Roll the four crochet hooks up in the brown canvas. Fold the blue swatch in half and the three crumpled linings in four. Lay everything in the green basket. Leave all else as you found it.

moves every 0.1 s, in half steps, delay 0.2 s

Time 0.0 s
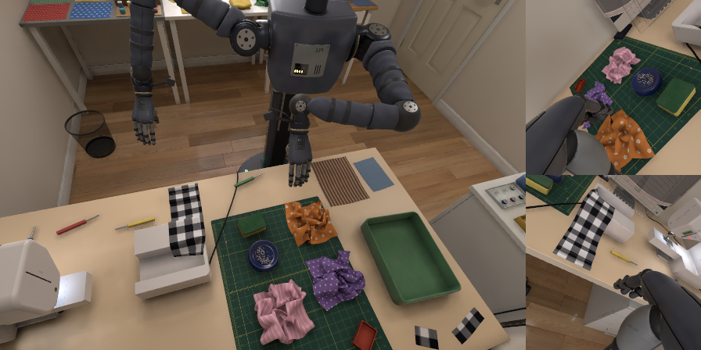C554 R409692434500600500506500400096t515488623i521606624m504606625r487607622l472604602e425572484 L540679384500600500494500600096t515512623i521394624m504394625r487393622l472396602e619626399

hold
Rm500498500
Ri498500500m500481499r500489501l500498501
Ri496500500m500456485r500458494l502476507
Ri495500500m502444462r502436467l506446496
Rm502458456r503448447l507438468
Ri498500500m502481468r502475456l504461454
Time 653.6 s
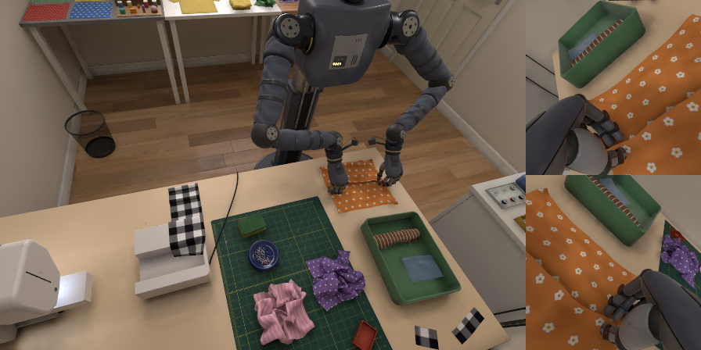C554 R598729400502600501535500406009t515533625i521557626m504558625r488559621l473557609e516653400 L651729411498600499488501599006t515466625i521445626m504444625r487447622l472443609e704652488

R499506498i500494499m500495500r500496500l500495500 L501508502t500493499m500506499l500505500
Rt501502499i500494498m500495500r500496500l500496500 Lt500494498i500503499m500502499
Ri500496499m500495500r500496500 L501508502t501489497i499506498m500503499
Rt501509497i499495498m500499499r500494500 Lt501485495i499509497m500504498
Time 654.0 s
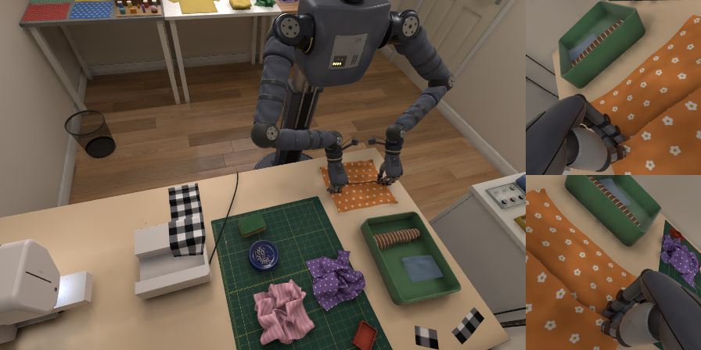C554 R598728400502600501535500406000t514537626i522552626m504551626r488553621l472551609e516653400 L651728411498600499488501599000t515464626i522448626m504448626r487452622l472450609e704652488

Rt501515496i499495498 Lt501484495
Rt502519495i499493497m500500498
L502506499
hold
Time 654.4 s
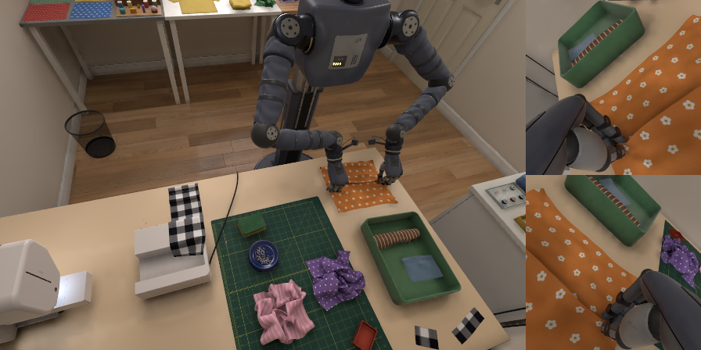C554 R598729400502600500535500406000t515537625i521549625m504550625r488548621l472549609e516653400 L651729411498600499488501599000t514462625i522449626m504450625r487452622l472451609e704652488

hold
R499506498
hold
hold
hold
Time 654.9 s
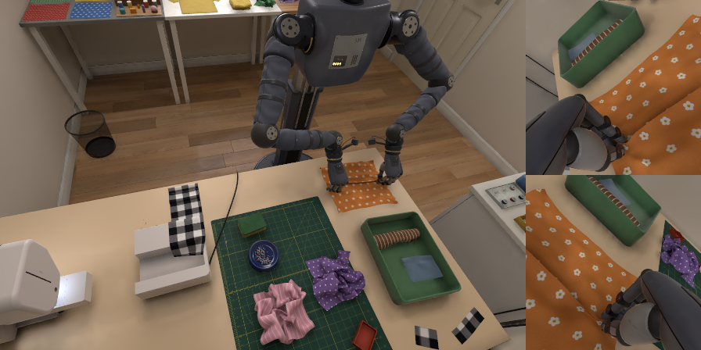C554 R598728401502600500535500406000t515538625i522549625m504550625r488547621l472549609e516653400 L651729411498600499488500599000t514462625i522449626m503450625r487452622l472451609e704652488

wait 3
L503508501
hold
hold
L502506499
R499508498
hold
hold
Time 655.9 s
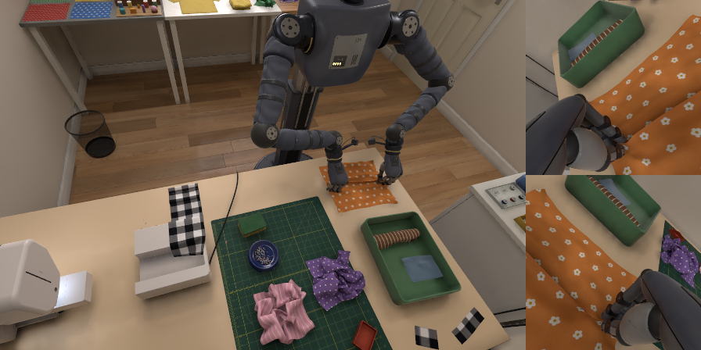C554 R598728401502600500535500406000t515538625i522549625m504550625r488547621l472549609e516653400 L651729411498600499488500599000t514461625i522449626m503450625r487452622l472451609e704652488

R498506496
L502508499
hold
L503506501
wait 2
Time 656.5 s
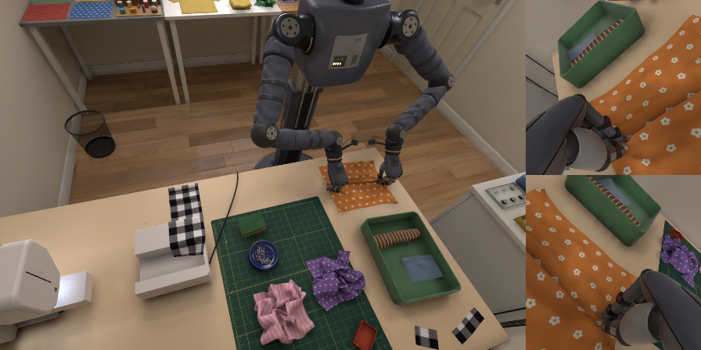C554 R598728400502600500535500406000t515538625i522549625m504550625r488547621l472549609e516653400 L651729411498600499488501599000t514461625i522449626m503450625r487452622l472451609e704652488

hold
L502508499
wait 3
R499500498t502519494i499492497m500497499 L503500501t502483494i498510496m501504498
R499492498501500502500t503525490i498488495m501495498 L503492501502500499500t503477491i498513495m501506498
R501484497t503526490 L500484500503500501500t503476490i498514494m501506497
R500476500502500499500m501495498 L498476501
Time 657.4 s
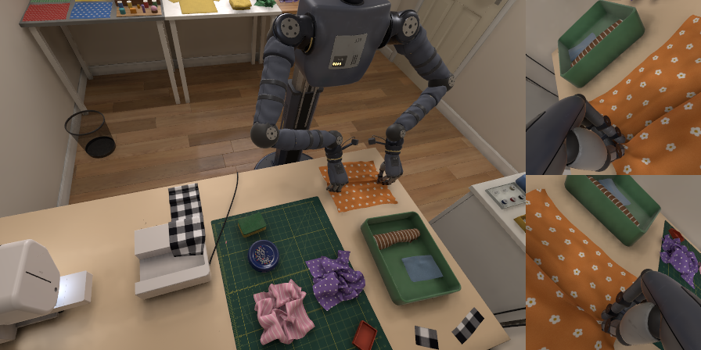C554 R598728400501600501535500406000t515539625i522549625m504549625r488547621l472549609e515653400 L651728411498600500488500599000t514461625i522449626m504449625r487452622l472451609e705651488

R499472503503500501500 L499472503t503476490
R499472503i499486494 L500470504502500499500
R499470503503500501500 L498468505503500501500
R498468501e496482488 L500468504503500501500
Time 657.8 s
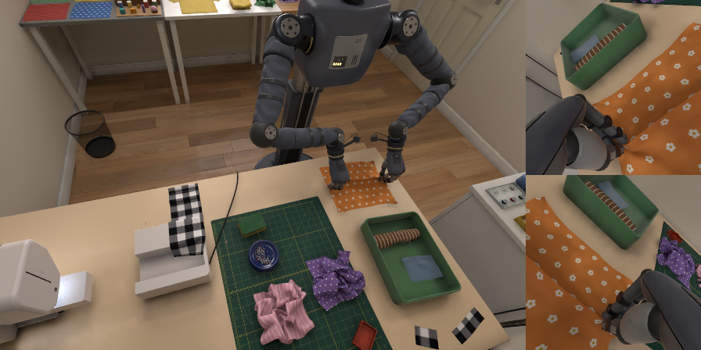C554 R598722401501600502535502406000t514540625i520550625m505549625r488547621l472549609e515651398 L651722412498600501488499599000t514459624i525451625m504449626r487452622l472451609e706649488

R499466503503500501500t504525490 L500466504503500501500
R498466505 L498464505
R497464506503500501500 L497462508503500501500
R497462506504498500500 L498462513505500502500
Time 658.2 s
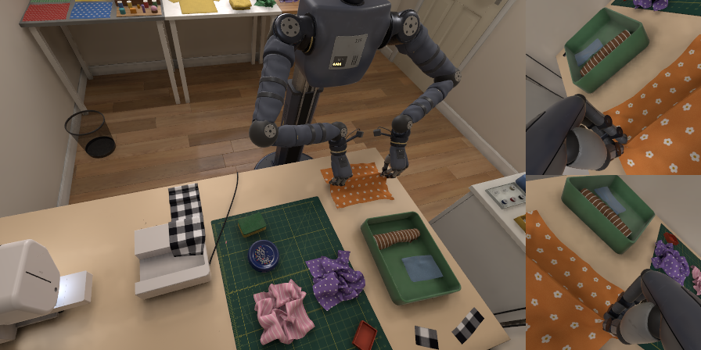C554 R598715401501600504535503406000t513539625i518549625m504549625r488547621l472549609e514648396 L651715413497600503488497599000t514459624i525451625m504449626r487452622l472451609e708646489

R497460508504498500500 L498462513
R496462509504498500500e497480490 L498462513504500503500
R497464511504498500500e499480489 L497462515504500503500
R497464511504500500500 L498464517504500503500
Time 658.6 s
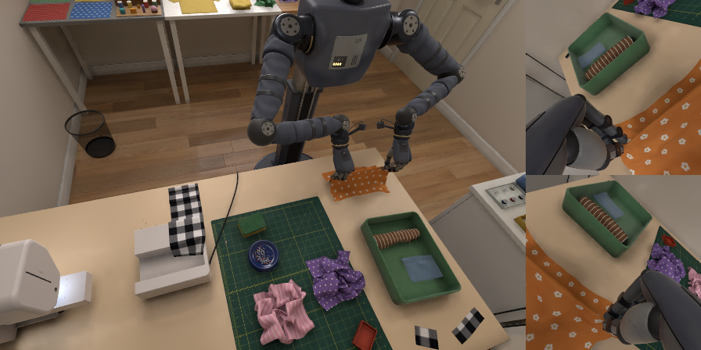C554 R597707403501600507536506407000t513539625i518549625m504549625r488547621l472549609e512644395 L650707416496600505488494599000t514459624i525451625m504449626r487452622l472451609e710642490

R496468513504500500500 L498468517504500503500
R496472513503498501500 L497472515
R494476514504498503500 L495476516503500501500e507482501
R495478516505498502500 L494478519504500500500
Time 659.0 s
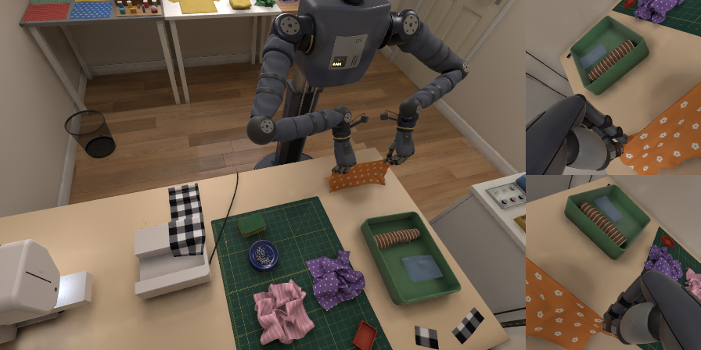C554 R597700406501600509537508407000t513539625i518550625m504549625r488547621l472549609e512642393 L649700419494600507488492599000t514459624i525451625m504449626r487452622l472451609e712639491

R495482516 L496482518504500500500
R495484516503498501500 L496484518
R494486514 L495486516503500501500
R496490513503498501500 L497490515
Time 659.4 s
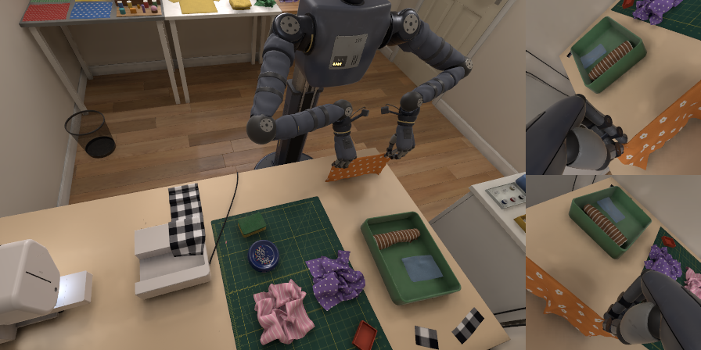C554 R595695410500599512538511408000t513539625i518550625m504549625r488547621l472549609e512641393 L648695423494599510488490599000t514459624i525451625m504449626r487452622l472451609e713636492

R497494508 L499494507503500501500
L499498503
hold
hold
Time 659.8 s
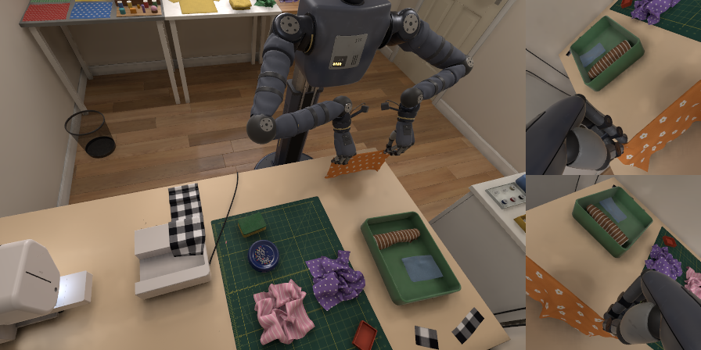C554 R595694412500599513538512408000t513539625i518550625m504549625r488547621l472549609e512641393 L648694425494599511488488599000t514459624i525451625m504449626r487452622l472451609e714635492

hold
hold
hold
hold
